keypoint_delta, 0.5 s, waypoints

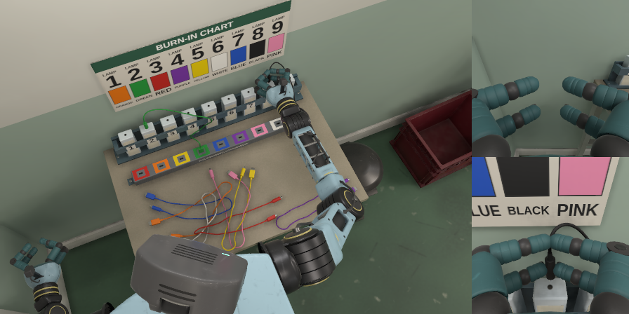R 88 1140 816, -36 7 93, 93 0 36, 0, tips 19 -6 108, 19 6 108, -19 11 108, -19 -11 108. L -554 1149 273, -37 9 93, 93 0 37, 22, tips 19 19 109, 19 -19 109, -19 -19 109, -19 19 109. Base. Camera 2125, -1 91 41, 100 1 0

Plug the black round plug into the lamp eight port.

R496499508502541494503542494t500505497i500492495m500493496r500507495 L499500499498499499506500503t500501500i500500500m500499500r500500500 B500500500
